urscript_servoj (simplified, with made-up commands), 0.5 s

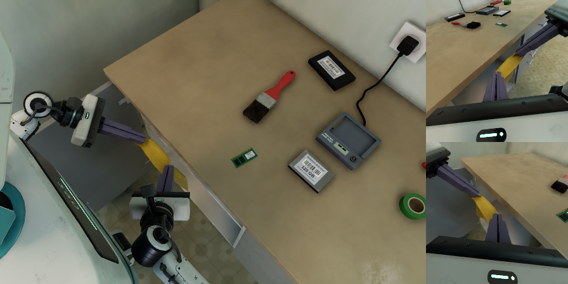R joints 33 29 -89 130 -8 -64 -126, 330 80 876, 55 61 -57, 74 -67 0, 2. L joints -35 10 25 136 -112 72 -57, 330 210 877, 58 -59 -56, -71 -70 0, 2. Torso joints 398. Camera 206 -214 1640, 32 33 -89, 75 -66 2
right: servoj([0.5820, 0.5096, -1.5453, 2.2770, -0.1374, -1.1092, -2.1965])
right: rq_move(251)
left: servoj([-0.6077, 0.1729, 0.4393, 2.3663, -1.9486, 1.2582, -0.9890])
left: rq_move(252)
set_torso([0.398])

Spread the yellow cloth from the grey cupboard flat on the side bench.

right: servoj([0.8202, 0.3287, -1.3590, 2.3818, 0.2179, -1.3883, -2.2728])
right: rq_move(255)
left: servoj([-0.3807, 0.4555, 0.6521, 2.4647, -1.6940, 1.4638, -0.6255])
